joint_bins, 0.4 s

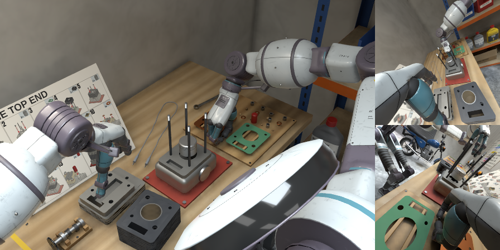R joints -13 113 28 89 147 -70 -100, 654 -491 827, 0 1 -100, -8 100 1, 0, tips 24 42 133, 27 70 135, 9 54 85. L joints 132 38 -74 119 89 -70 23, 616 -49 1042, 1 0 -100, -49 87 -1, 119, tips 21 14 152, 30 -130 154, 6 -130 154. Torso joints 284. Base. Camera -30 322 1786, 55 -53 -65, -70 -71 -1

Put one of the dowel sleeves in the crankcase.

134 127 128 129 127 124 132 0 128 128 128 128 127 128 128 129 127 128 128 128 128 128 128 128 255 128 128 128 128 128 128 128 128 128 128 128 128 128
